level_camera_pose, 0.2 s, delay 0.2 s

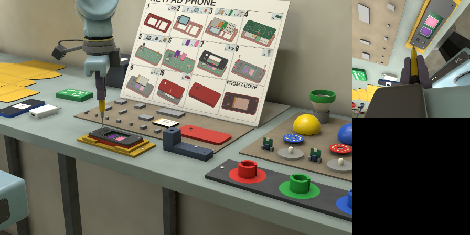R -168 324 1077, -1 100 -1, 1 -1 -100, 12. Base. Camera 421, -1 34 94, 100 2 0
R458581519499600499501499400012 B500500500

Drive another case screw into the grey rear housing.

R459582519499600499419499442000
